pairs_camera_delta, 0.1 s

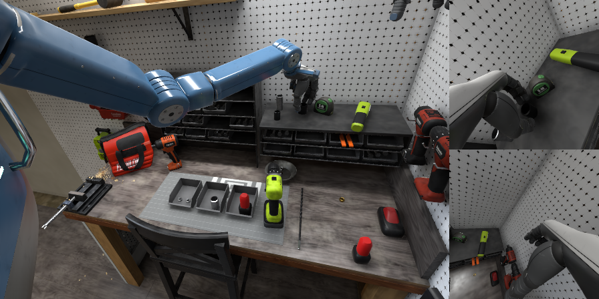R 422 -309 514, 11 81 58, 87 -36 33, 136, tips 21 -16 175, 30 148 177, 6 149 178, -18 150 173, -40 147 146. L 325 -190 998, 11 73 67, -68 55 -49, 50, tips 21 -31 176, 34 -102 178, 9 -102 178, -14 -57 94, -30 -55 85. Camera 791, -11 -81 -58

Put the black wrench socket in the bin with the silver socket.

R: position x=+0 y=+0 z=-1 rotation rx=+0.0 ry=+0.1 rz=+0.0 thumb thumb_x=+0 thumb_y=+0 thumb_z=+0 index index_x=+0 index_y=+0 index_z=+0 ring ring_x=+0 ring_y=+0 ring_z=+0 | L: position x=+0 y=+6 z=+5 rotation rx=+0.3 ry=+0.0 rz=-0.2 grip=-1 thumb thumb_x=+0 thumb_y=+0 thumb_z=+0 index index_x=+0 index_y=+0 index_z=+0 middle middle_x=+0 middle_y=+0 middle_z=+0 ring ring_x=+0 ring_y=+0 ring_z=+0 little little_x=+0 little_y=+0 little_z=+0
